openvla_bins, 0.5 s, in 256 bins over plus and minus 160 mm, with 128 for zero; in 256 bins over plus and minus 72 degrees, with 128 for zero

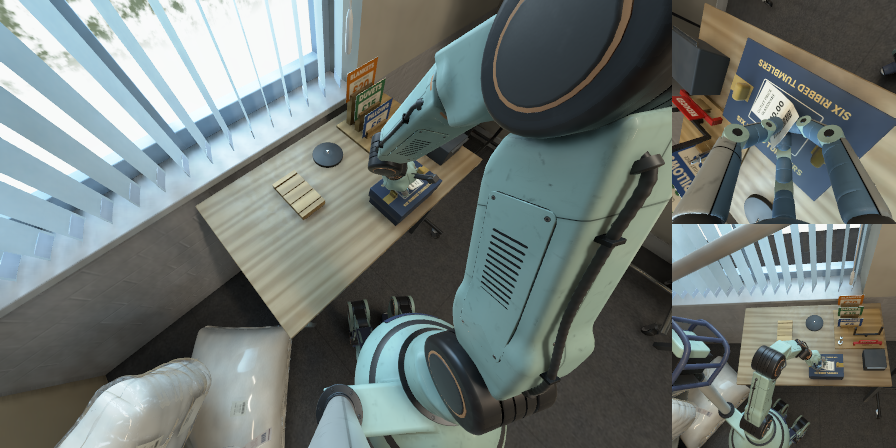R 214 -126 700, 43 8 90, -67 70 25, 4, tips 0 -10 147, 8 6 147, -9 5 147. Base. Camera 690, 0 -42 -91

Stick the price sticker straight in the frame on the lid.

129 126 124 128 128 127 4 128 128 128 130 126 127 128 128 128 128 128 128
